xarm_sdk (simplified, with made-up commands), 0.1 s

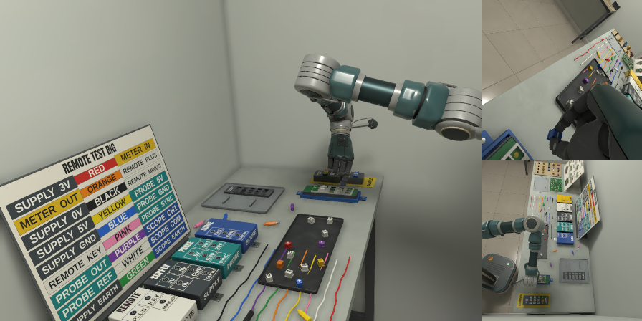R -11 -498 84, 11 -8 -99, 83 55 5, 0, tips 15 37 124, 16 59 125, 7 45 63, -10 43 56, -22 41 51. Base. Camera 1039 26 561, -70 -64 -32, -64 76 -10
arm.set_servo_cartesian([-11.3, -497.9, 83.5, 177.1, 7.5, 123.1])
arm.set_gripper_position(3)
arm.move_thumb(14.9, 36.8, 124.0)
arm.move_index(16.1, 59.1, 125.2)
arm.move_middle(6.9, 45.2, 62.9)
arm.move_ring(-10.2, 42.6, 55.8)
arm.move_little(-21.9, 41.4, 50.7)
base.move(0.0, 0.0, 0.0)

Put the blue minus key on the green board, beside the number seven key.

arm.set_servo_cartesian([-40.2, -496.0, 68.0, 176.5, 9.4, 108.3])
arm.set_gripper_position(4)
arm.move_thumb(16.6, 49.3, 119.7)
arm.move_index(17.7, 46.8, 120.9)
arm.move_middle(6.9, 44.7, 63.2)
arm.move_ring(-10.3, 42.7, 55.7)
arm.move_little(-21.5, 41.1, 51.2)
base.move(0.1, 0.1, 0.0)
